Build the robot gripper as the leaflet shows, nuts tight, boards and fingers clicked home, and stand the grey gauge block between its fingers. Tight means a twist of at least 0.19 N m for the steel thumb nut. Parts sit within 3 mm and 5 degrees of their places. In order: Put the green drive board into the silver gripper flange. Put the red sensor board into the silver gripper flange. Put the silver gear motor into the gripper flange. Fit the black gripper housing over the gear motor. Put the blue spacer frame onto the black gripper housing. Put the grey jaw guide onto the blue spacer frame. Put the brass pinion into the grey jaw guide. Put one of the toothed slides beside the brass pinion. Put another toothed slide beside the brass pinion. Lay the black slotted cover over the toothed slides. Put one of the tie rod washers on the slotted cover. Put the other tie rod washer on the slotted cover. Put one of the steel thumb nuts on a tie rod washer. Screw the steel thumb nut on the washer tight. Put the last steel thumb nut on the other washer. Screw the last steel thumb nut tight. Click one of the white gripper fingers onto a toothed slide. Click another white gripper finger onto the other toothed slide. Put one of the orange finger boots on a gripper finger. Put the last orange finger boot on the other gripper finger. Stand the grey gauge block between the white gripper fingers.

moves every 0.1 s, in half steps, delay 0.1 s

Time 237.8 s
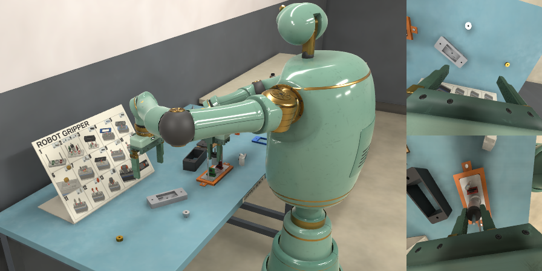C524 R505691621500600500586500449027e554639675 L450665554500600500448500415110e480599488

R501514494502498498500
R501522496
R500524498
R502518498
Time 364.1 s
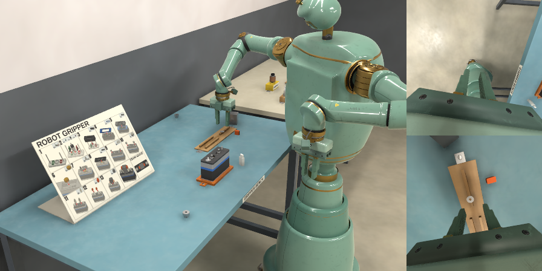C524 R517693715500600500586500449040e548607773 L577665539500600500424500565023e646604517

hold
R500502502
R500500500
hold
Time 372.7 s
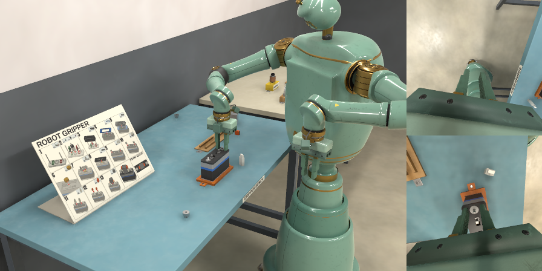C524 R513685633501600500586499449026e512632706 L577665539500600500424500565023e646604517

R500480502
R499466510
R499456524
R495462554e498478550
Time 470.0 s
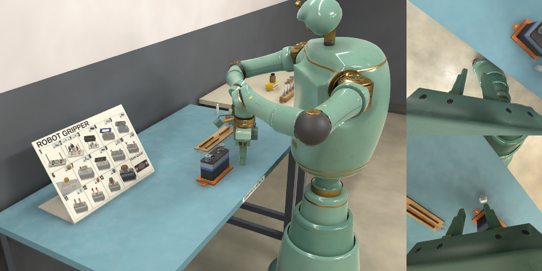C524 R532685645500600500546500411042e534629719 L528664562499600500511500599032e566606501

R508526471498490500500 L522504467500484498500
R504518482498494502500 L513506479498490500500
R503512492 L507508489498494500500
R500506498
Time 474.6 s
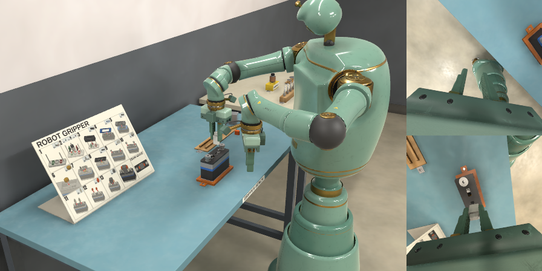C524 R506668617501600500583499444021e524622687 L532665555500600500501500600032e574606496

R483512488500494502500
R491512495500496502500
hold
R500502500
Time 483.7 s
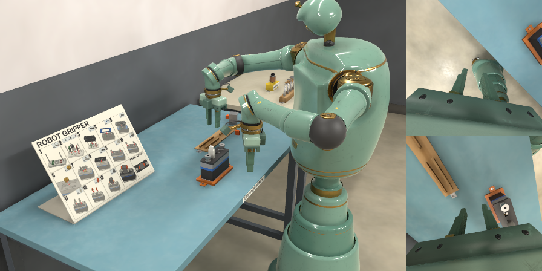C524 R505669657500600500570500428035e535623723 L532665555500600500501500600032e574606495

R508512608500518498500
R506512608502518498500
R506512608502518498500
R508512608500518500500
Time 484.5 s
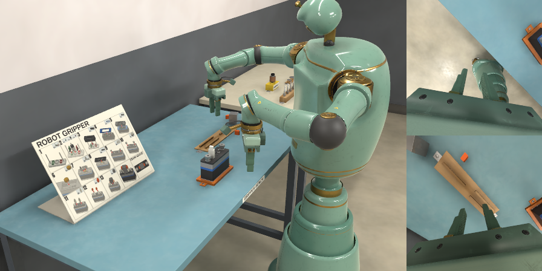C524 R507675704500600499548499412038e563618751 L532665555500600500501500600032e574607495

R507514606502518500500
R507514606500518500500
R507514604500518500500
R509514606502518500500
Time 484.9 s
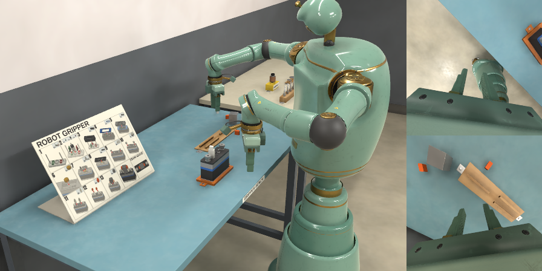C524 R508678728500600499535499406041e574614757 L532665555500600500501500600032e574607495

R509514606502518500500
R507516606502518500500
R507516606502518500500
R506516608502518500500
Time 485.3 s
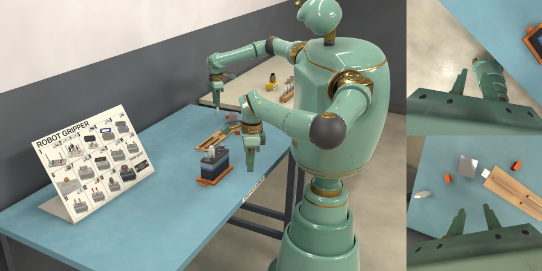C524 R510682751501600500522500402041e580611759 L532665555500600500501500600032e574607495

R507516604500518502500
R506518598500516502500
R505518589502516500500
R504516577502514500500
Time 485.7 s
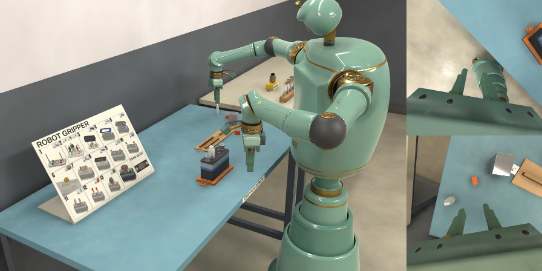C524 R511686774500600499509499400041e580612759 L532665555500600500501500600032e574607495

R504514561502510500500
R502514545502508500500
R500512528502506500500
R500508514
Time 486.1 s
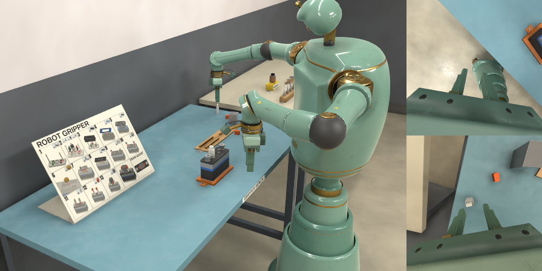C524 R512689788500600499500499400041e575616757 L532665555500600500501500600032e574607495

R499504506
hold
hold
hold
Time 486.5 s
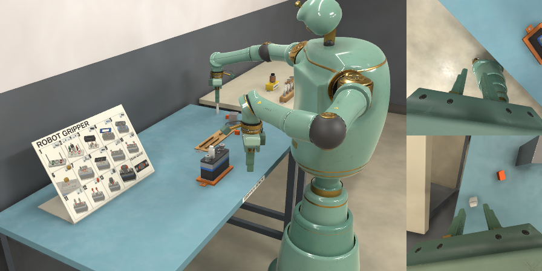C524 R512690790500600500499500400041e574617757 L532665555500600500501500600032e574607495

hold
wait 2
R502508500
R504518502500498500500
R504530502
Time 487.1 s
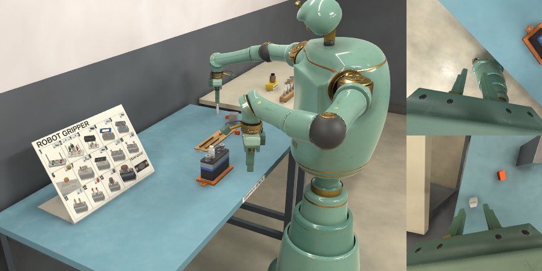C524 R512692790500600500499500400041e573617756 L532665555500600500501500600032e574606495

R502538502
R500542502
R500538500
R500528498
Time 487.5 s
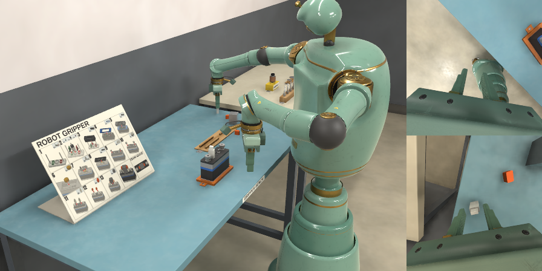C524 R512700790500600500500500400041e571621755 L532665555500600500501500600032e574607495

R502516500502498500500
R500506500
R500502500500500500500
hold
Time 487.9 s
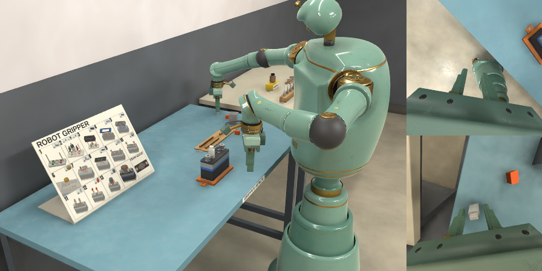C524 R512704790500600500500500400041e570623754 L532665555500600500501500600032e574607495

R500498500500500500469
hold
hold
hold
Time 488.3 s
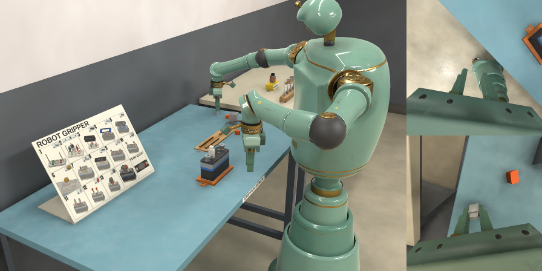C524 R512704790500600500500500400021e569624753 L532665555500600500501500600032e574607495

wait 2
R500490500
R501480496
R501470480500496500500
R501466460500492500500
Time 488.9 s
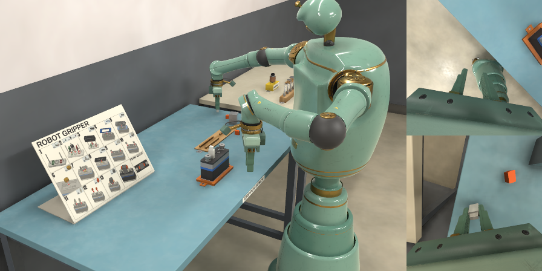C524 R512701789500600500501500400021e571622754 L532665555500600500501500600032e574607495

R502464438498490500500
R500468417498486500500
R498472403498482500500
R499474397498482500500
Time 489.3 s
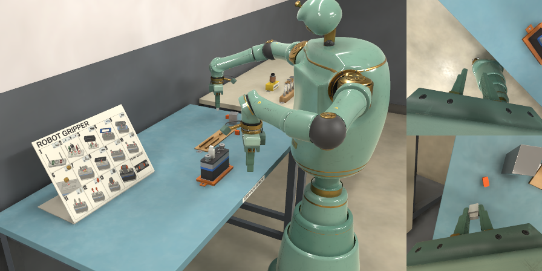C524 R512693775500600501510501400021e578615758 L532665555500600500501500600032e574607495

R499474395498482500500
R497476395498482498500
R497478395498482498500
R497480395498480500500
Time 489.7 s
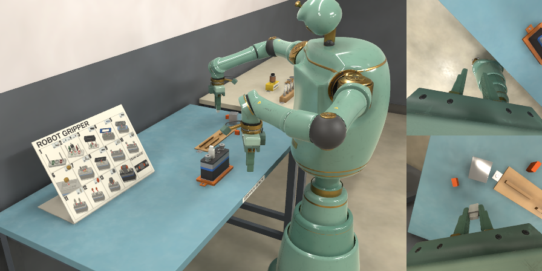C524 R512688752500600501523501403021e581612759 L532665555500600500501500600032e574606495

R497480395498480500500
R497480395498482500500
R498480393498482500500e465514488
R498482393498480500500
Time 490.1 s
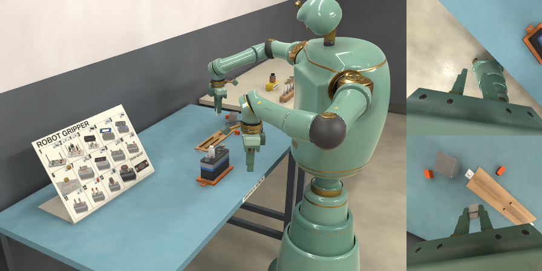C524 R511683730500600501537501407021e578614758 L532665555500600500501500600032e574606495

R497482395498480498500
R497484395498482498500
R497484395500482500500
R497484397500480500500
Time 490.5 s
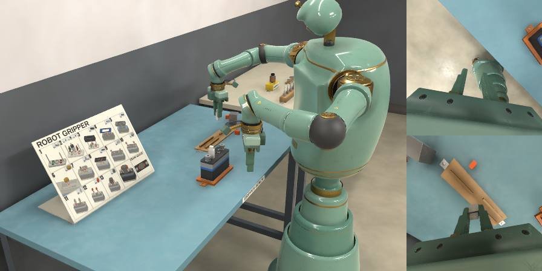C524 R511680707500600500550500413021e568618754 L532665555500600500501500600032e574607495

R497482395500480500500
R499484395500482500500
R499486395498482500500
R499486397498482500500
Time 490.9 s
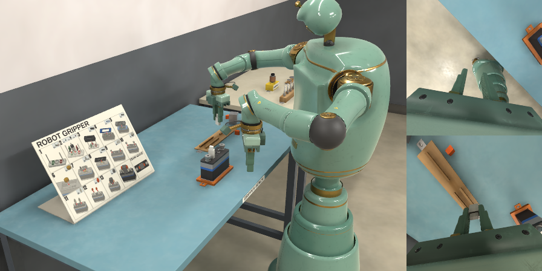C524 R510676684500600501562500421021e554623745 L532665555500600500501500600032e574607495

R497484397500482500500
R497486397500482500500
R497486395498480500500
R499486395498480500500
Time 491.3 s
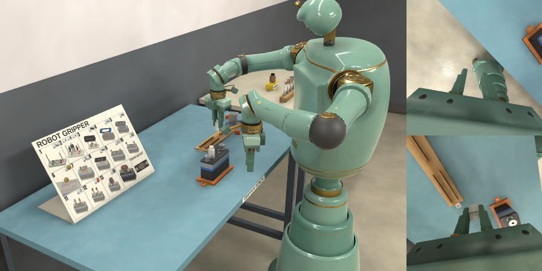C524 R510673661501600500572500431021e540625730 L532665555500600500501500600032e574607496

R499488399500482502500
R498490403500484502500
R499492411498484502500e472506422
R499496425498486500500e481508431
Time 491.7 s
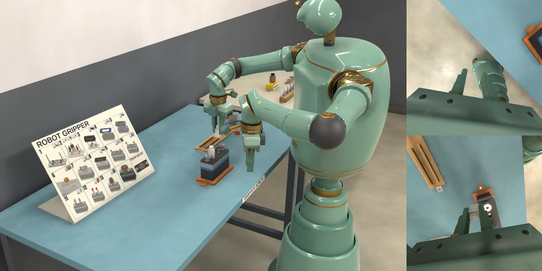C524 R510671639500600501581500441021e529624711 L532665555500600500501500600032e574607496

R499498441498488500500e487506444
R500500456500492502500
R500502470500494502500
R500504482
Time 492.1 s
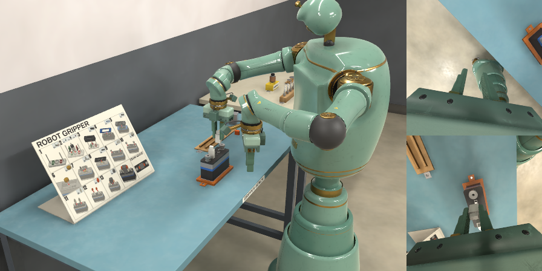C524 R510671627500600501585500448021e526625698 L532665555500600500501500600032e574606495

hold
hold
hold
hold
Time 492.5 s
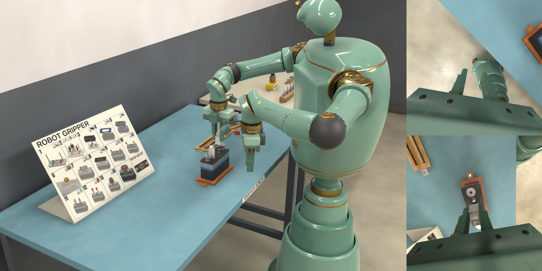C524 R509671625500600500586500449021e525625696 L532665555500600500501500600032e574606495

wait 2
R502508502500500498500
R501516504
R501524504498498498500
R501526504
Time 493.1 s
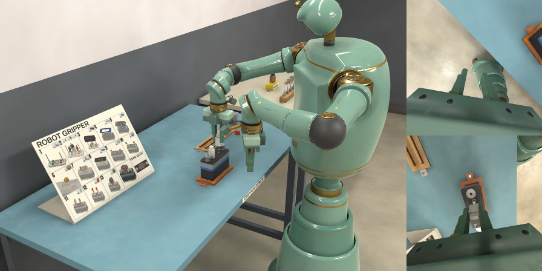C524 R510674626501600500586499449021e526627696 L532665555500600500501500600032e574606495

R502520502
R502512500
R502506500
R502506500
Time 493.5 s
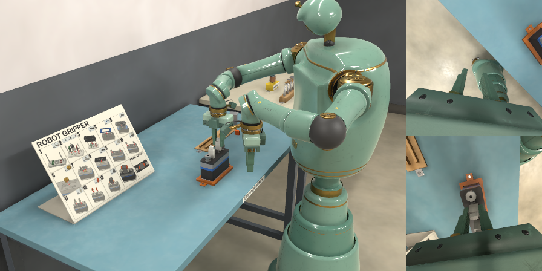C524 R510678626501600500586498450021e527630697 L532665555500600500501500600032e574606495

R500506500
R502510500
R502510500
R502508500
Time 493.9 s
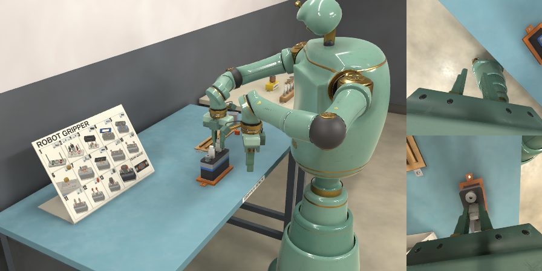C524 R510680626501600500586499450021e527631697 L532665555500600500501500600032e574606495

R502504500
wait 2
R502508500
R502512500
R502518500
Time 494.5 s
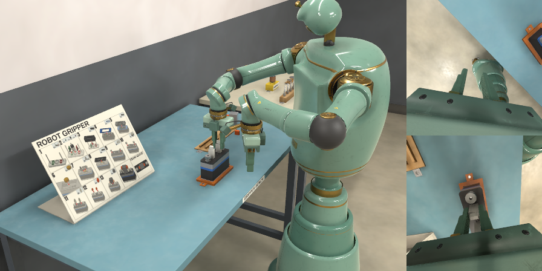C524 R510680626501600499586499449021e528632697 L532665555500600500501500600032e574606495

R502522500
hold
hold
R502514500
R502506500
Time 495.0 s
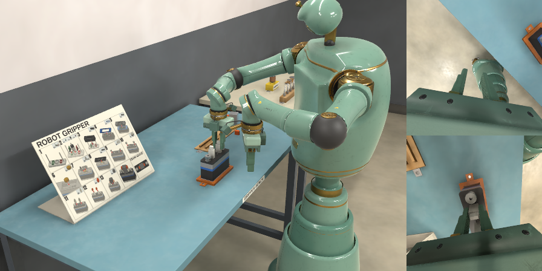C524 R510681626501600500586499449021e528632697 L532665555500600500501500600032e574607496

R502502500e502506498
R502498500e502506498
hold
hold
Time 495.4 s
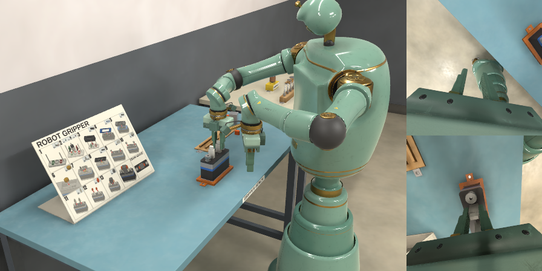C524 R510681626501600500586499450021e528633697 L532665555500600500501500600032e574607495

hold
hold
R504496501
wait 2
R502496498500500500511
hold
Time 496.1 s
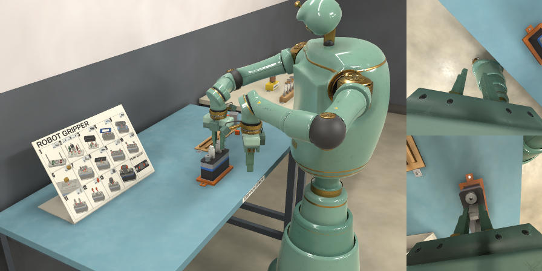C524 R510680626501600500586499449021e528633697 L532665555500600500501500600032e574606495

R502498500
hold
hold
hold
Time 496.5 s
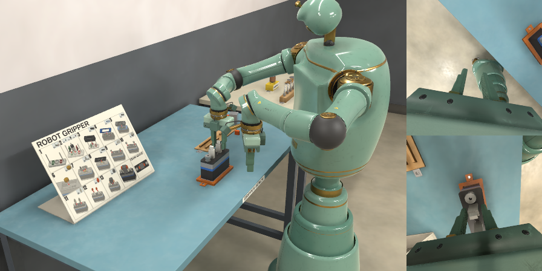C524 R510680626501600500586499449032e528632697 L532665555500600500501500600032e574606495

hold
R500490500
R500476500
R502456502
R503444508
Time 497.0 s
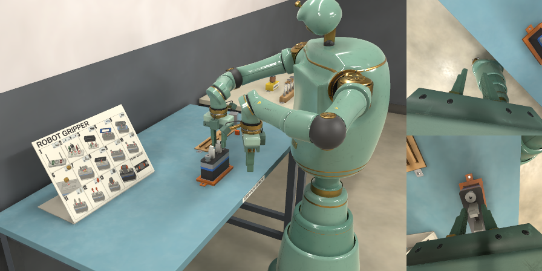C524 R510678626501600499586499449032e527631697 L532665555500600500501500600032e574606495

R513456542
R524482580500500498503
R530502601500498498500e532506595
R529516603e544518596
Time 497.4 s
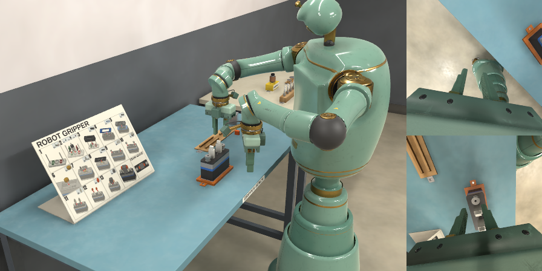C524 R512669635501600500586499450035e527624706 L532665555500600500501500600032e574606495

R529524603e552518595
R530526601502498500504e561514592
R532528601e569512589
R530530601
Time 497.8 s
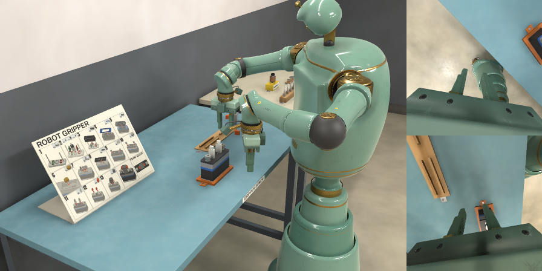C524 R518674657500600499587499451039e539627727 L532665555500600500501500600032e574606495

R530534601500498498500
R530534601500498498503
R530534601
R528534600502498500500
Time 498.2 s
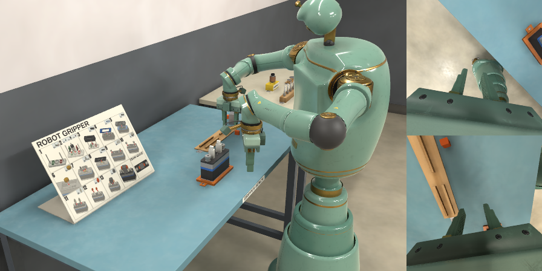C524 R524681679501600499588499452042e556627745 L532665555500600500501500600032e574606495

R528536598
R526536596
R525534586500498500500
R522532577
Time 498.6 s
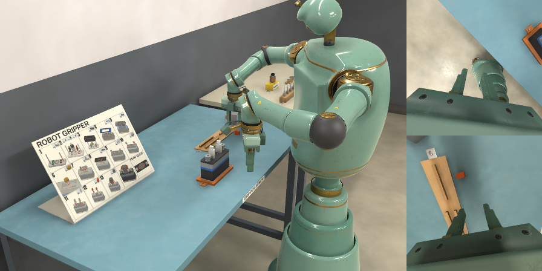C524 R530689700501600500588499453042e574620756 L532665555500600500501500600032e574606495

R516528561
R513524544
R510520530
R506514515
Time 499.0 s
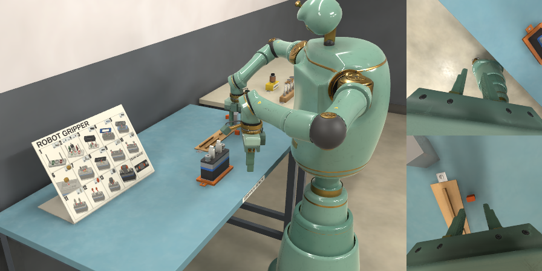C524 R534696714500600500588500453042e583612760 L532665555500600500501500600032e574606495

hold
hold
hold
R500500500
hold
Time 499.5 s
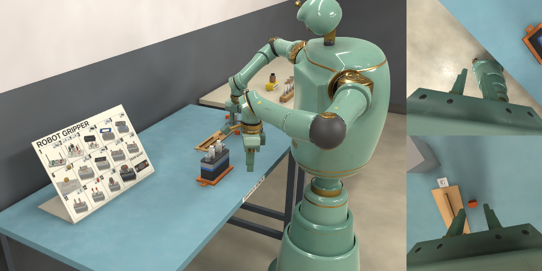C524 R534698716500600500588500453042e584612760 L532665555500600500501500600032e574606495

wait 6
R500508502
R499518504
R501530504
R501536504
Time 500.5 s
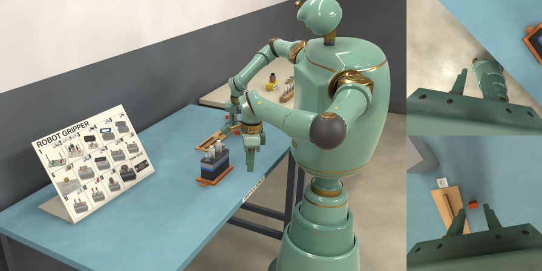C524 R534699717501600500588499453042e583613760 L532665555500600500501500600032e574606495

R502528502
R500516502
R500508500
R500504500
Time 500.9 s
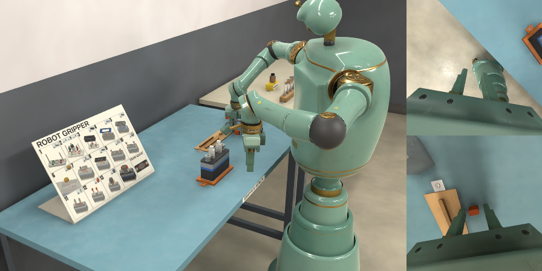C524 R534706717501600500588499453042e582616759 L532665555500600500501500600032e574606495

hold
hold
R500502500500500500468
R500500500
R502500498500500500500
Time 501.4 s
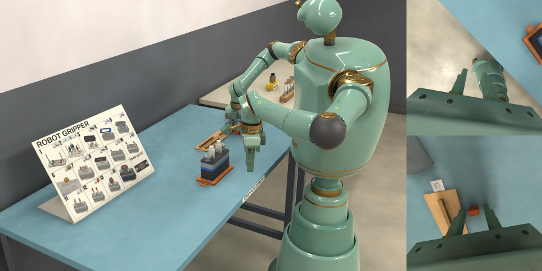C524 R534706717500600500588500453040e582616759 L532665555500600500501500600032e574606495

hold
hold
hold
R500490500
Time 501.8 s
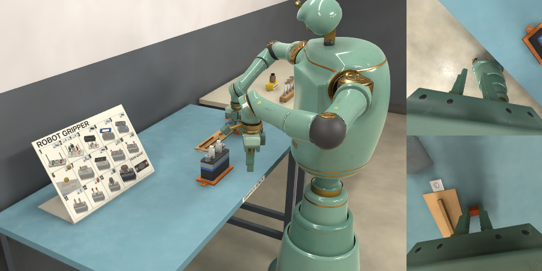C524 R534706717500600500588500453021e582616759 L532665555500600500501500600032e574606495

R498478498
R496464483
R490454466
R481450441
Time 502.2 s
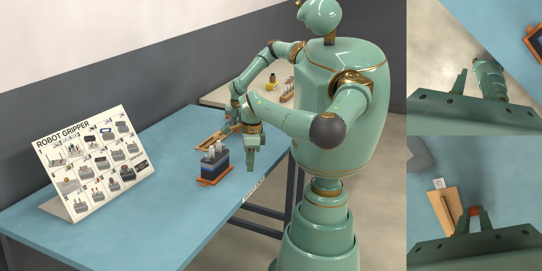C524 R534702716500600500588500453021e582614759 L532665555500600500501500600032e574606495

R476452420500502500500
R471454410
R470458405
R470460403
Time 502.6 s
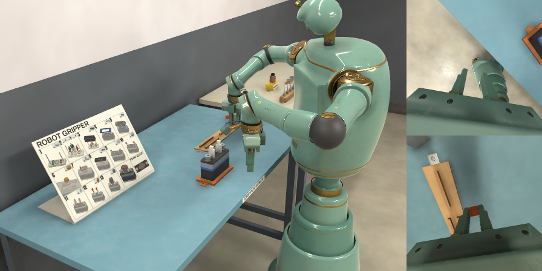C524 R529691700500600500588500452021e574621756 L532665555500600500501500600032e574606496

R472462404500502500500
R472462404
R470464403
R470466403
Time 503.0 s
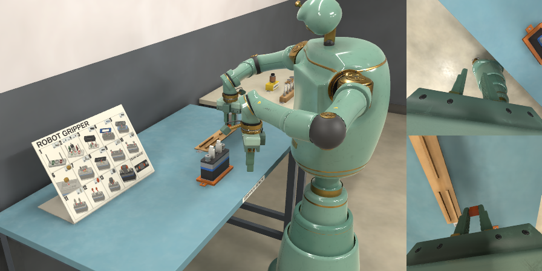C524 R523682679500600500588500452021e556629744 L532665555500600500501500600032e574606496

R470466401500502502500
R470466403
R470468403498502500500
R470470403
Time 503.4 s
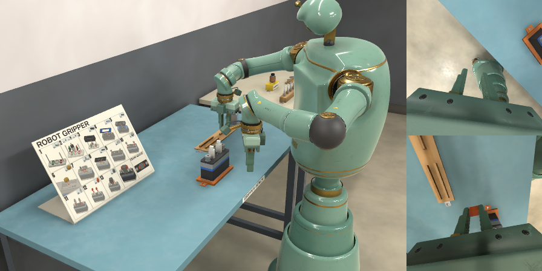C524 R516675658500600501587501451021e539629726 L532665555500600500501500600032e574606496

R470470403
R470472401500502502500
R470474403
R473476412e477488412
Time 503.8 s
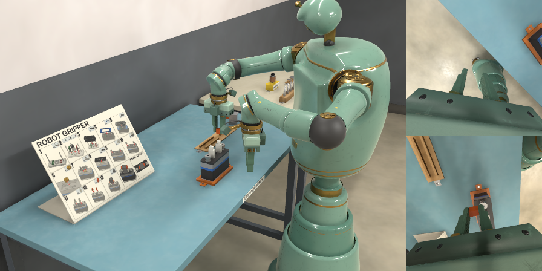C524 R510669636501600501587500450021e527624706 L532665555500600500501500600032e574606496

R476480422e486494422
R480488435
R484494450498502502500
R490500468
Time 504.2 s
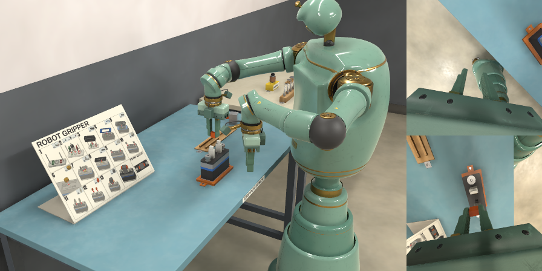C524 R504665619501600501586500450021e523621688 L532665555500600500501500600032e574607496

R494504483498500502500
hold
R500500498
hold
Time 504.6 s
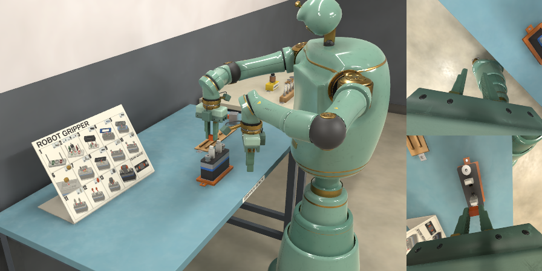C524 R503665614500600500586500449021e523621683 L532665555500600500501500600032e574607495

hold
hold
hold
R500500502
hold
R500500502
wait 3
